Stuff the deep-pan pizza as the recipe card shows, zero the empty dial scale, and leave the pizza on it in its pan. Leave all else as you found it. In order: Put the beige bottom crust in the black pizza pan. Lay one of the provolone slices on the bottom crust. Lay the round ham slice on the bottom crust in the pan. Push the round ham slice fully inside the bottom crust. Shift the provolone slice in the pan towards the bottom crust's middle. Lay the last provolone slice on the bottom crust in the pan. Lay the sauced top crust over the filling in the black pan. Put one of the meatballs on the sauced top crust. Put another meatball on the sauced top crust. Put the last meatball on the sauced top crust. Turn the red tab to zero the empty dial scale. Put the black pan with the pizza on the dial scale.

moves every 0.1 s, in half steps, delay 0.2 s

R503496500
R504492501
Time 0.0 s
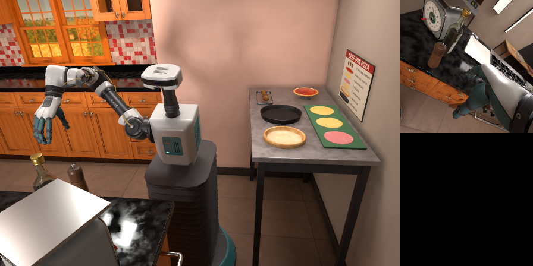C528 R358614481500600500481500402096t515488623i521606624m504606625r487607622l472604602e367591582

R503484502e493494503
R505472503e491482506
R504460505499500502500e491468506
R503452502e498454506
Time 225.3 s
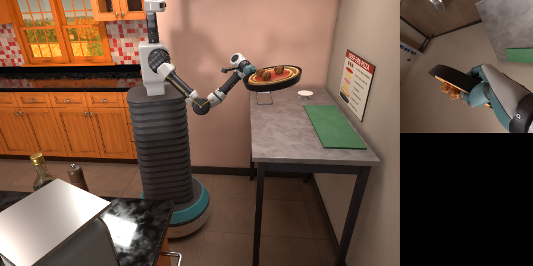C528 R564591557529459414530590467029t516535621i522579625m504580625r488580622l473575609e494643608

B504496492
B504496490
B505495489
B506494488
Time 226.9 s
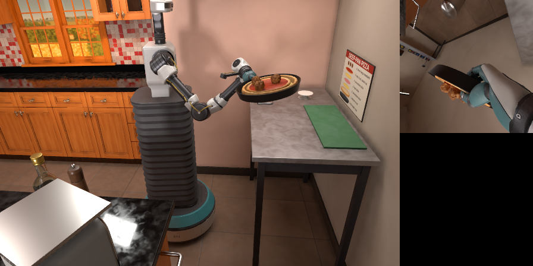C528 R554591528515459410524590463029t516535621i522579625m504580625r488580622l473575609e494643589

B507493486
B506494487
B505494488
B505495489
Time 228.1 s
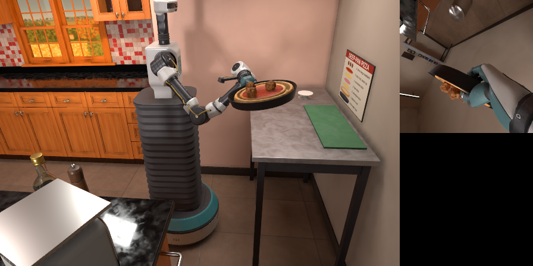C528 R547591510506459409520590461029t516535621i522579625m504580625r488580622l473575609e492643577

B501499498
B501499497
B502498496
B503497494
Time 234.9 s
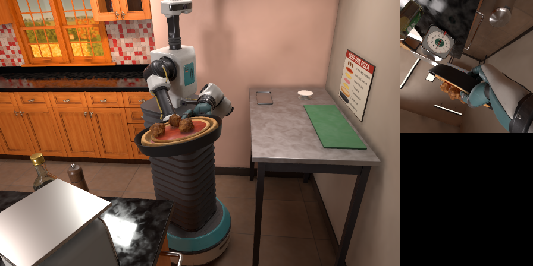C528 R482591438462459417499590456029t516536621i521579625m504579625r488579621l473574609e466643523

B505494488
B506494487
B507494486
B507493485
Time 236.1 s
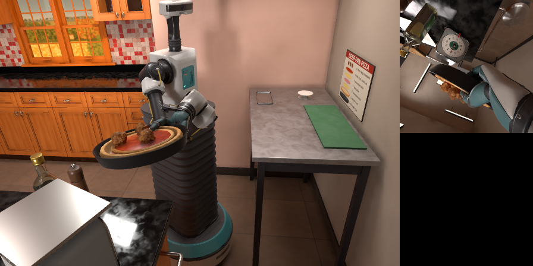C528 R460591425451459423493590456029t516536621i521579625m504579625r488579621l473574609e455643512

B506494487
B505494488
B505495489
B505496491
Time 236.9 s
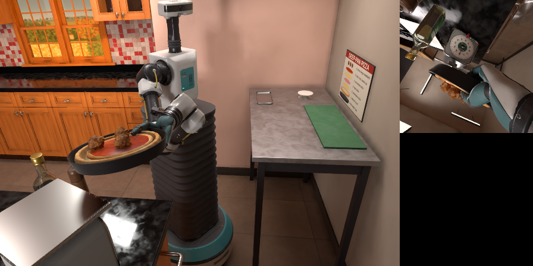C528 R448591420446459426490590457029t516536621i521579625m504579625r488578621l473574609e449643506

B500499498
B504496492
B509491481
B511489476
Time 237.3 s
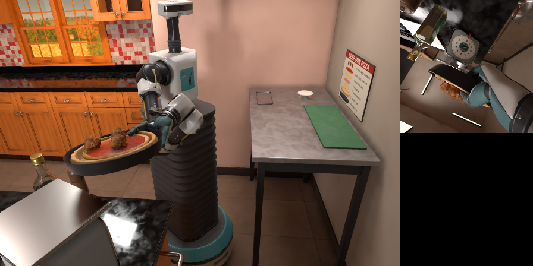C528 R446591419445459427490590457029t516536621i521579625m504579625r487578621l472573609e448643505

B507492484
hold
hold
hold
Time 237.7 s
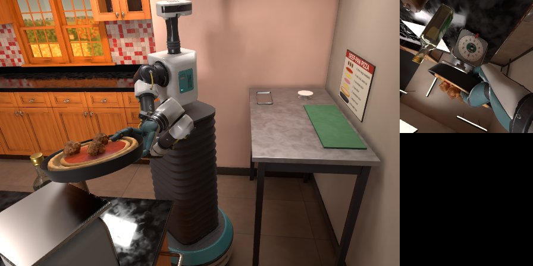C528 R435592413441459430488590458029t516536621i522579625m504579625r487578621l472573609e442643501

hold
hold
hold
hold
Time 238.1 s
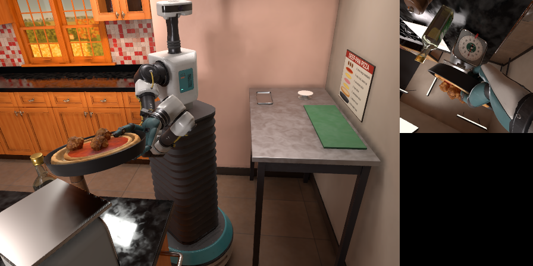C528 R437590417442459430488590457028t516536621i522579625m504579625r487578621l472573609e443643502

hold
hold
Rl501499500
R499490504
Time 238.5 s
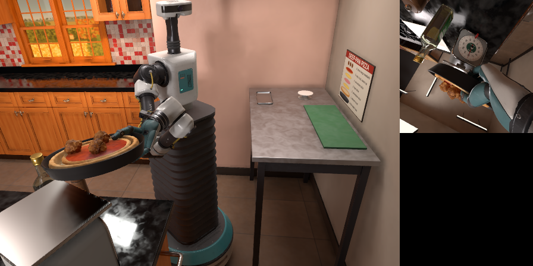C528 R436591415442459430488590458028t516536621i522579625m504579625r487578621l472573609e442643501

hold
R499492502
hold
hold
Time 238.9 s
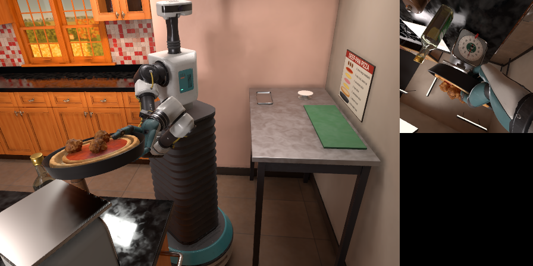C528 R436591415442459430488590458028t516536621i522579625m504579625r487578621l473573609e442643501

hold
R489494488497500505500
R480498469500500507500
R472502456503502507500
R470504452503502507500
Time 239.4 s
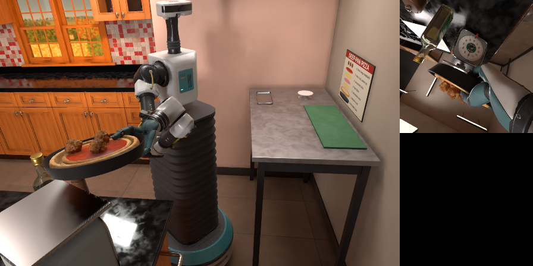C528 R436591414442459430487590458028t516536621i522579625m504579625r487578621l473573609e442643501

R471504450501500508500
R472504453501500508500
R476502461501500508500
R480504469501500506500
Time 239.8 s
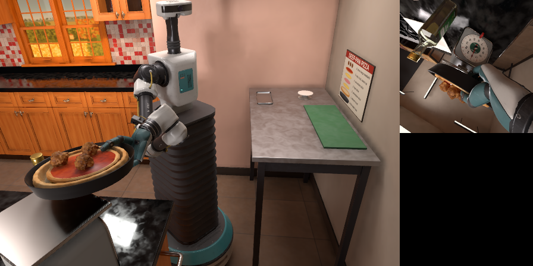C528 R430595404443461428483592463028t516536621i522579625m504579625r487578621l473573609e437639497

R488510482
R493514493495500504500
R497514500
R499510504
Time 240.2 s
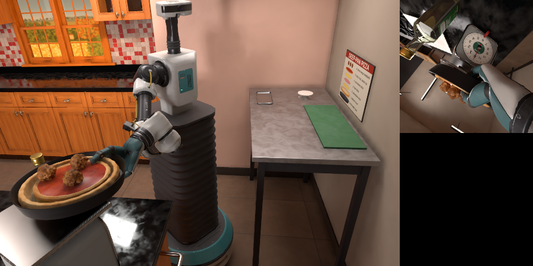C528 R426598396444462426481593467028t515536621i522579625m504579625r487578621l473574609e435636495

R500504507
R501502506
R499502504
R499504504
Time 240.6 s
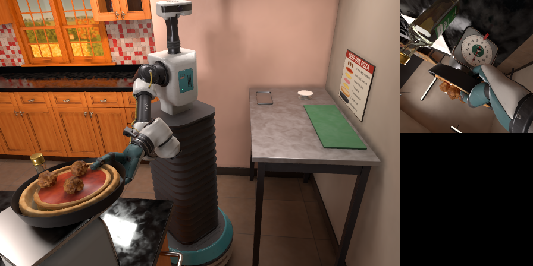C528 R425602396444462426480592467028t515536621i522579625m504579625r487578621l473574609e434638496

hold
R500494503
hold
hold
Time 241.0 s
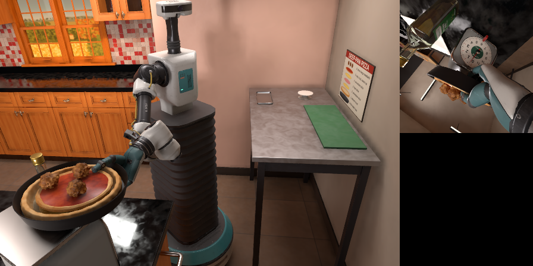C528 R425604396444462427480592467027t515535621i522577625m504578625r487578621l473575609e434639497

hold
hold
Rt502508498i499481495m501487496r501496500l499497500
R499496504501500498500t501504499i499491498m500494498r501498500l500499500
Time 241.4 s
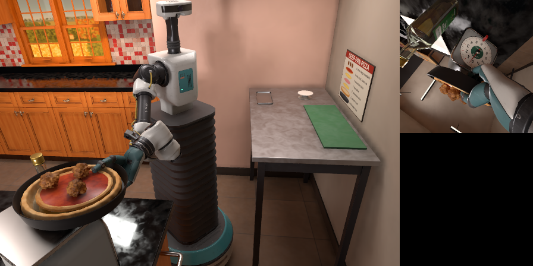C528 R425604396444462427480592467027t515535621i522577625m504578625r487578621l473575609e434639497

R499494504504500498500t500499500i500501500m500501500r500501500l500501500
R499494504502500497500t500498500i500503500m500503500r499503500l500503500
Rt500496500i500504500m500504500r499504500l500504500
R499500502501500498500t500482502i500510500m500511500r500510500l499513500
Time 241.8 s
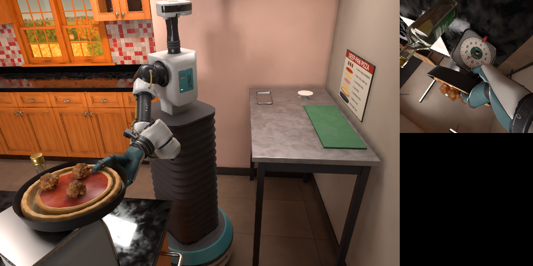C528 R425604396444464426481593469029t515534621i521578625m504579625r488579621l473575609e434638496

Rt500470503i500516500m500517500r500516500l500514499
Rt501466501i500510500m500510500r500510500l500510499
R500496503498500499500t500483501i500502500m500501500r500502500
R499494504497500498500t500497500m500495500
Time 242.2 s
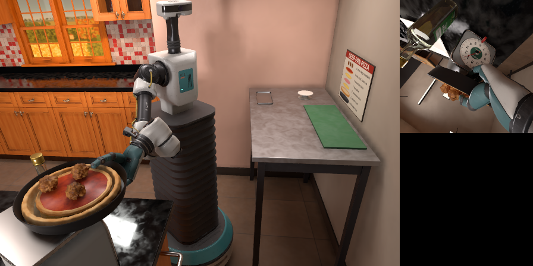C528 R425604396443466425483594471056t515518623i522589625m504590625r487589621l472588609e434638496

R499492504498500496500
R499494504498500496500l500501500
R500492503498500496500
R500494503497500498500l500501500
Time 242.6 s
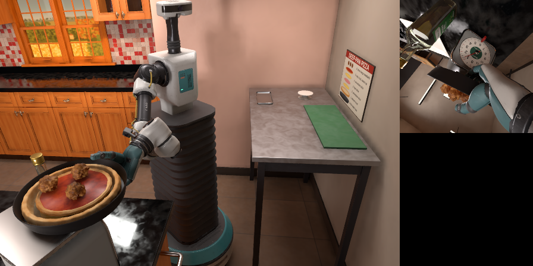C528 R425604396442466426484594470074t515502624i521591625m504591625r487591621l473591608e434638496

R498492503497500498500
R498494503497500498500
hold
R500496503498500499500
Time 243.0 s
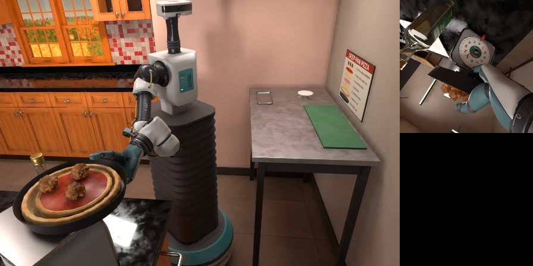C528 R425603395442466426486594468073t515503624i521591625m504590625r487591621l473592608e434638496

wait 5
R500496503
hold
hold
hold
R511496515
R526496528
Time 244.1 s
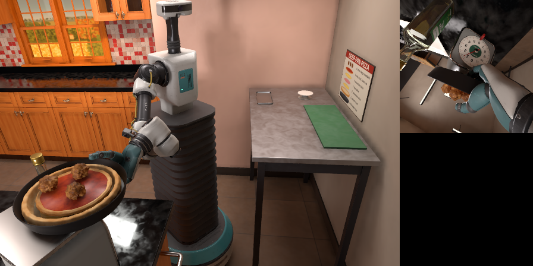C528 R425603395441466427487593467072t515503624i521591625m504590625r487591621l473592608e434637496

R545496544
R557496555500500500500
R568496563
R568494563
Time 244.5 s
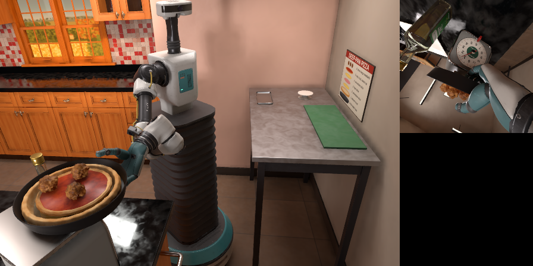C528 R429603400441466427487593467072t515503624i521591625m504590625r487591621l473592608e437640498

R550478547
R528462527
R506460509
R495466497
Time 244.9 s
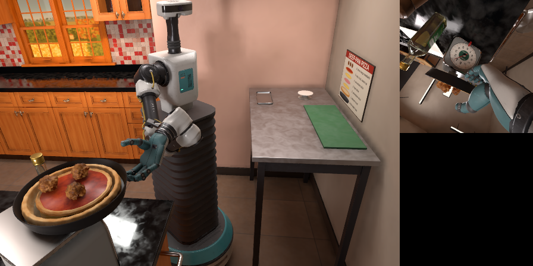C528 R442602411442466426487594467072t515503624i521591625m504590625r487591621l473592608e448644503

R488478489
R488488486
R484496484
R483496483
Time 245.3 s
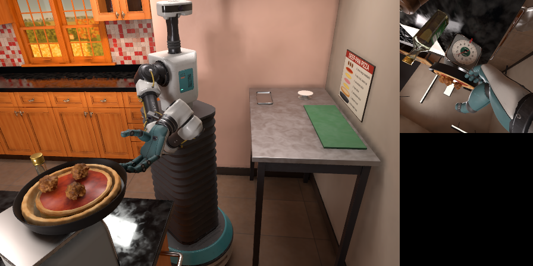C528 R442596411441466426487594467072t515503624i521591625m504590625r487591621l473592608e450641500

R479494478m500501501
R475494473
R474494472
R472496473
